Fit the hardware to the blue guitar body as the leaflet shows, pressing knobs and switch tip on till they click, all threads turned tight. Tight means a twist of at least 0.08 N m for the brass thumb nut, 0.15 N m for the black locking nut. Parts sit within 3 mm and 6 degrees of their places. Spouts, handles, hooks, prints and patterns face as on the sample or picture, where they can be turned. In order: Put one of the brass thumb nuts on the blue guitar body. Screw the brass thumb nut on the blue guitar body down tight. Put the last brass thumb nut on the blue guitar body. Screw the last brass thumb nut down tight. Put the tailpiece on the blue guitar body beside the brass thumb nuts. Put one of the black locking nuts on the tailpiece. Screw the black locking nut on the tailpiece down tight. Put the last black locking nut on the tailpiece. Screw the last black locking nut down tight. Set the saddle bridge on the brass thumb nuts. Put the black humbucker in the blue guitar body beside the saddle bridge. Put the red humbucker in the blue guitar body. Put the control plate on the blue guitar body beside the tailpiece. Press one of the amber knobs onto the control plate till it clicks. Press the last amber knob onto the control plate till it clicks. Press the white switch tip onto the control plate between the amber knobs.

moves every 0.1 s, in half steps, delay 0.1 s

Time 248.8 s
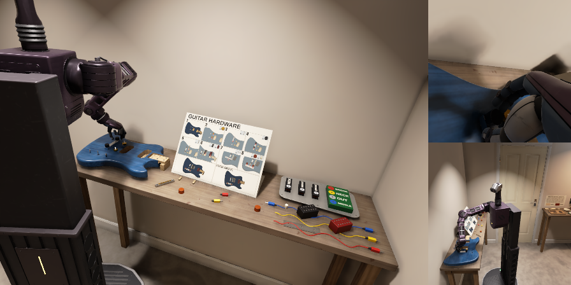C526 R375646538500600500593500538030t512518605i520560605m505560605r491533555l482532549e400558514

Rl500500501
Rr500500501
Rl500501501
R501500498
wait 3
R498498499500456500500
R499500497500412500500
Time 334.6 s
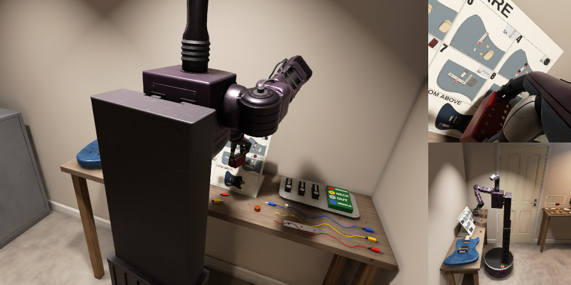C526 R519622465500600500561500579066t512500605i520579606m505579605r491536547l482535542e550533453

B495522587
B495522588
B496522586
B496522585
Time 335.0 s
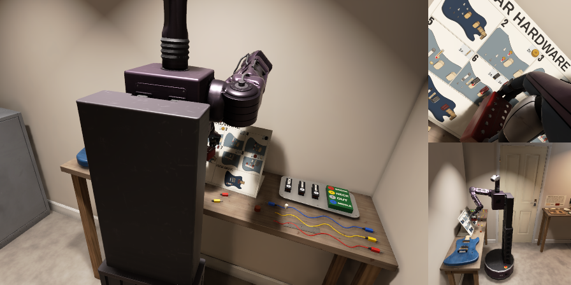C526 R492622474500600500542500591066t512500605i520579606m505579605r491536547l482535542e529533467

B497521581
B497520579
B497518573
B497517567
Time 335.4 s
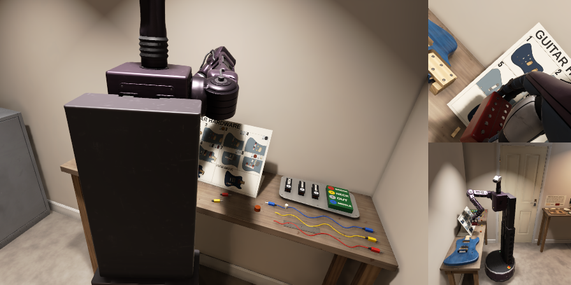C526 R458622477500600500517500599066t512500605i520579606m505579605r491536547l482535542e492533481

R502498496500500500500 B497516562
B497515557
B498513551
B499511544
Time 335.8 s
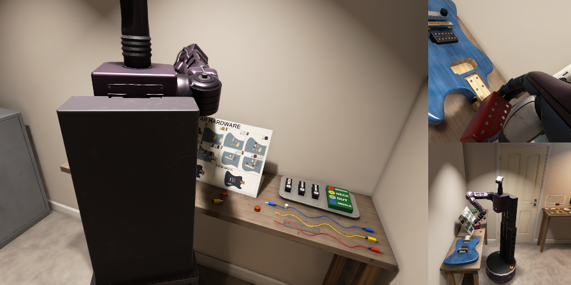C526 R438622474500600500501500600066t512500605i520579606m505579605r491536547l482535542e474533483

B499509536
B499508528
B499506521
B499503513
